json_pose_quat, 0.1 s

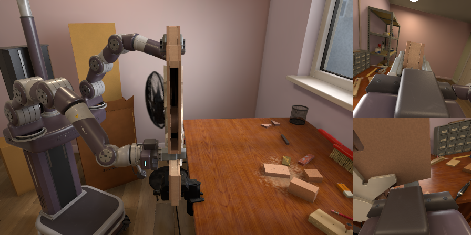R 760 -144 191, 89 46 0, 46 -89 1, 0. L 645 37 510, 44 -83 35, -89 -46 1, 41. Camera 1008 -677 562, -41 82 -39, 90 44 -1
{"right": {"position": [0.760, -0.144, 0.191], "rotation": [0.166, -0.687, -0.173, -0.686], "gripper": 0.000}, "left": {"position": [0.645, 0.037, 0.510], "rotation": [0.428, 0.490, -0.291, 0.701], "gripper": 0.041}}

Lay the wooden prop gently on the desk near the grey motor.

{"right": {"position": [0.760, -0.143, 0.227], "rotation": [0.166, -0.686, -0.173, -0.687]}, "left": {"position": [0.645, 0.037, 0.538], "rotation": [0.424, 0.493, -0.294, 0.701], "gripper": 0.001}}
